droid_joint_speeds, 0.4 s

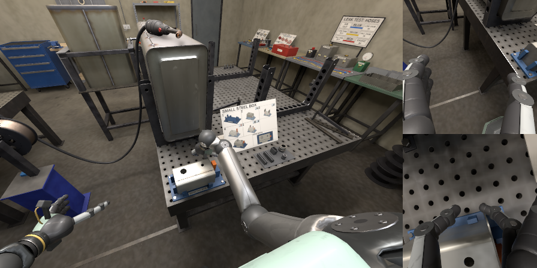R joints 21 4 1 92 -40 -88 142, 652 -220 96, 42 -4 -91, -21 -98 -6, 31, tips 0 -25 145, 23 103 129, 0 23 147, -23 102 129. L joints -26 39 20 133 -44 -27 147, 492 292 197, 79 -31 -52, -36 -93 1, 126, tips 0 76 145, 23 -74 147, 0 -74 147, -23 -74 147. Torso joints 804. Base. Head -20 41. Camera 133 -28 738, 70 -26 -66, -34 -94 0

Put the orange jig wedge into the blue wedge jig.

[-0.11, -0.04, 0.05, 0.15, -0.02, -0.06, -0.03, 0.76, 0.000, 0.000, 0.000, 0.000, 0.000, 0.000, 0.000, 0.000, 0.000, 0.000, 0.000, 0.000, 0.00, 0.00, 0.00, 0.00, 0.00, 0.00, 0.00, 0.00, 0.000, 0.000, 0.000, 0.000, 0.000, 0.000, 0.000, 0.000, 0.000, 0.000, 0.000, 0.000, 0.000, 0.000, 0.000, 0.000, 0.00, 0.00]
